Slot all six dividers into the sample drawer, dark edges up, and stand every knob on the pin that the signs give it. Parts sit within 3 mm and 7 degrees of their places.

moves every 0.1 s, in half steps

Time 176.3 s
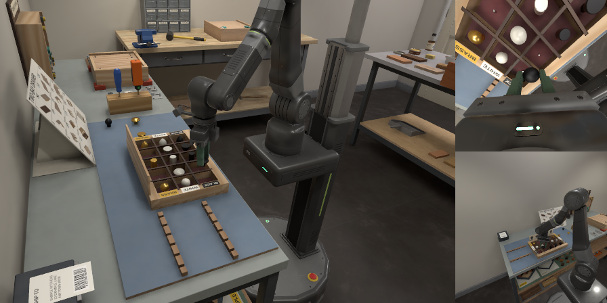C531 R490644471501600499529501596034e540514504

R479538540501508502500
R490540518
R497530503
R501514502
R503502501
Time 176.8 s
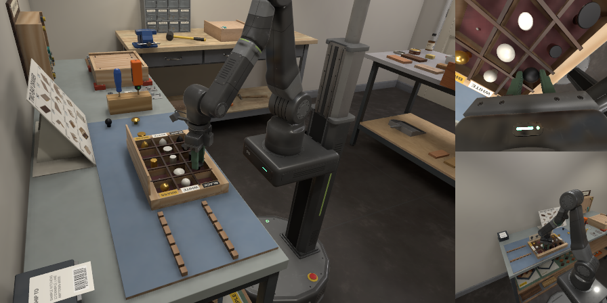C531 R486653479500600500534500594034e533517500

hold
hold
R500502500
R500504500
R500506500
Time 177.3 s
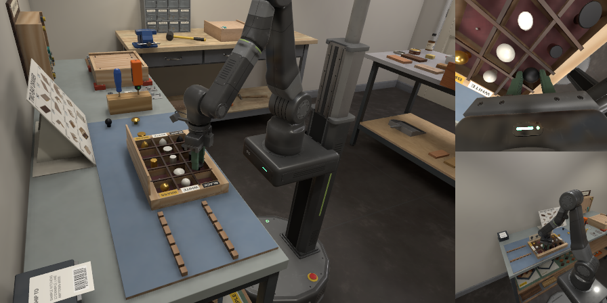C531 R486653478500600500534501594034e532517500

R503506501
R503508501
R501508502
R501508502
R501508502
